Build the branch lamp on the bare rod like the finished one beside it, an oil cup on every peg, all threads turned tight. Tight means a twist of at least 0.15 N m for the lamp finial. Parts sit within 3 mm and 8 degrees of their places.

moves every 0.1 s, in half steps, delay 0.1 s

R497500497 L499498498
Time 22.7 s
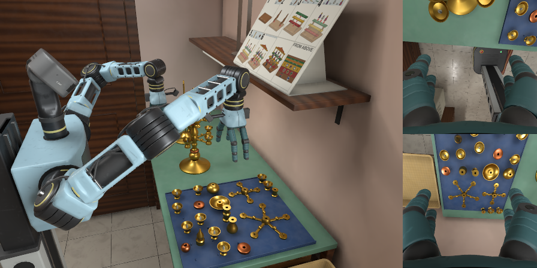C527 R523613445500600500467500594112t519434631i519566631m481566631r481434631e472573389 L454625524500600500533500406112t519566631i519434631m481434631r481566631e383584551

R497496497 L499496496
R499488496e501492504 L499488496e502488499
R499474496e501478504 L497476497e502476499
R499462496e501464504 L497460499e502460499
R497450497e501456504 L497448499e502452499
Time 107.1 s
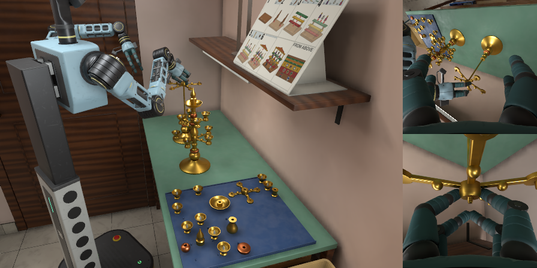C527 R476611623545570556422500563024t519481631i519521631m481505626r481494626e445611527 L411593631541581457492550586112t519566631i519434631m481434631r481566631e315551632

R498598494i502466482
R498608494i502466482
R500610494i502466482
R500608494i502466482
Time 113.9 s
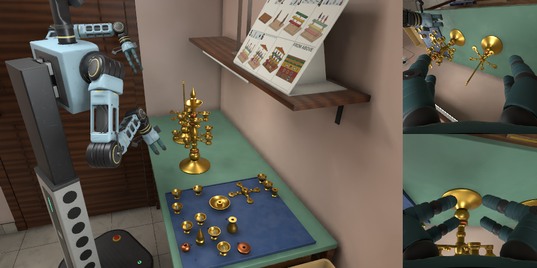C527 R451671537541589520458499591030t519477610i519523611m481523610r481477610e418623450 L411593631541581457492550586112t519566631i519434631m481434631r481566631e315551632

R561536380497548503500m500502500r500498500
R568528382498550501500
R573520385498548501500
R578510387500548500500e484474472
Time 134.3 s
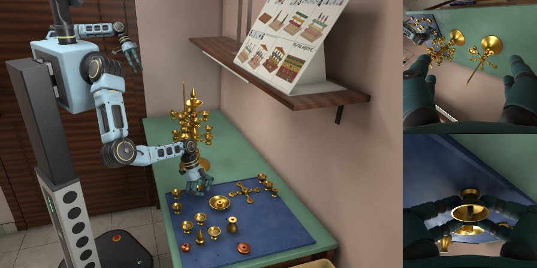C527 R500695485532591474562500578020t519483609i519519609m481518609r481482609e431620448 L411593631541581457492550586112t519566631i519434631m481434631r481566631e315551632

Rt500499500i500500499m500495500r500505500
Rt500501500i500499499m500497500r500503500
Rt500502498i500496497m500498498r500502498
R499496498t500505497i500493496m500497497r500503497
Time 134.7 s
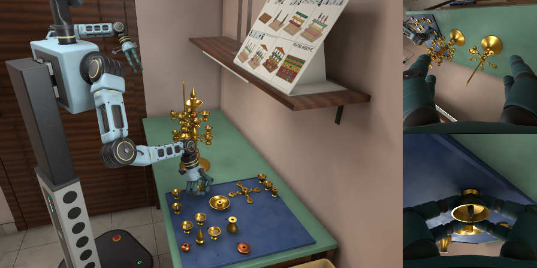C527 R500695485532591474562500578018t519484610i519518610m481513609r481487609e431620448 L411593630541581457492550586112t519566631i519434631m481434631r481566631e315551632

R497478499t500505496i500491495m500496496r500504496
R496456499500498500500t500505497i500492496
R484436502501494502500
R469428507503488503500
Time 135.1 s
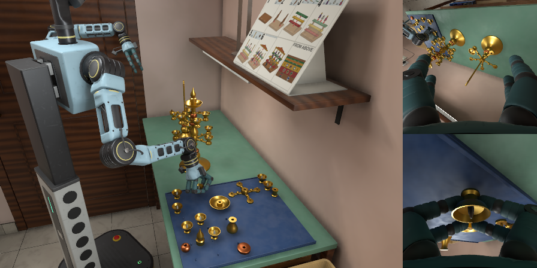C527 R499692485532591475562500578014t519486608i519516609m481509606r481491606e431620447 L411593631541581457492550586112t519566631i519434631m481434631r481566631e315551632

R441436515504478505500m500499500r500501500
R421448522505470507500
R401468533505462509500
R395484544504458511500
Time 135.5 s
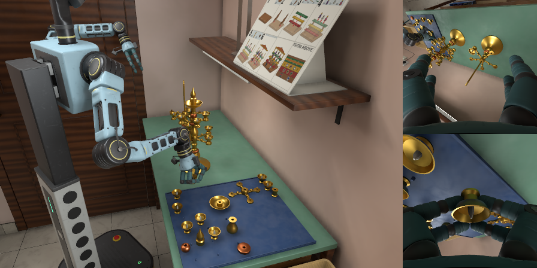C527 R492681488532592480553500585014t519486608i519516609m481508605r481492605e427615440 L411593630541581457492550586112t519566631i519434631m481434631r481566631e315551632

R393498557503454509500
R398504571503454508500
R408508586501454504500
R419506601500456500500
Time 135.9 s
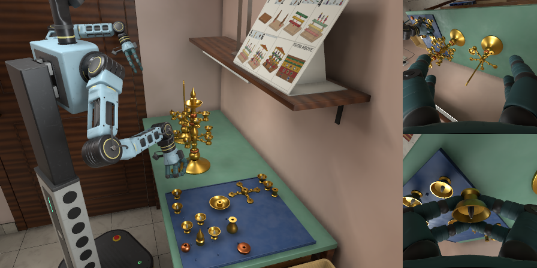C527 R474679497532594490530500595014t519486608i519516609m481508605r481492605e423612436 L411593630541581457492550586112t519566631i519434631m481434631r481566631e315551632

R432502613501458496500
R442496623502462493500
R450488626501464491500
R456480626502466489500
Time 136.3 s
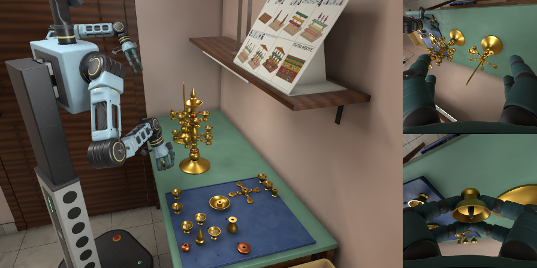C527 R462680516535594498506501600014t519486608i519516609m481508605r481492605e424618443 L411593631541581457492550586112t519566631i519434631m481434631r481566631e315551632

R460470625502468487500
R463466624503468486500
R465460623504468488500
R469456622505466490500
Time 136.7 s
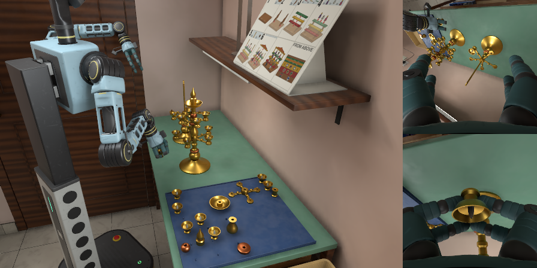C527 R455676538542591505486501599014t519486608i519516609m481508605r481492605e426627459 L411593631541581457492550586112t519566631i519434631m481434631r481566631e315551632

R474452622505464490500
R480448617504462492500
R490444614504458494500
R504440607503456497500
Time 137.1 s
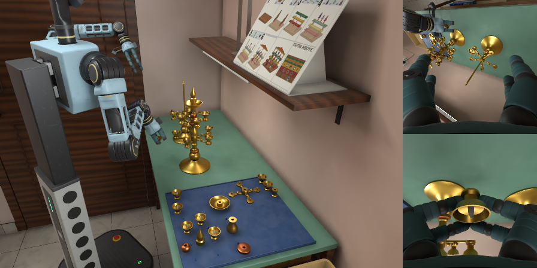C527 R451668559545588515467501594014t519486608i519516609m481508605r481492605e428631475 L411593631541581457492550586112t519566631i519434631m481434631r481566631e315551632

R527438599503456501500
R550440593499460504500
R576444581498472505500
R595452574498482505500
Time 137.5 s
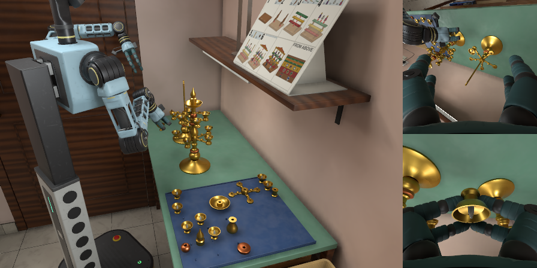C527 R454658577541587527444501583014t519486608i519516609m481508605r481492605e435630489 L411593631541581457492550586112t519566631i519434631m481434631r481566631e315551632

R608462565498494507500
R615470561496502508500
R617480560496510508500
R611488562498512505500
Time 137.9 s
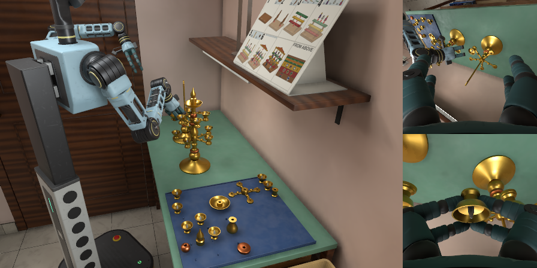C527 R471651590535590527438500579014t519486608i519516609m481508605r481492605e444625502 L411593631541581457492550586112t519566631i519434631m481434631r481566631e315551632

R591502563499512504500
R566512559499510503500
R537520544
R516522528
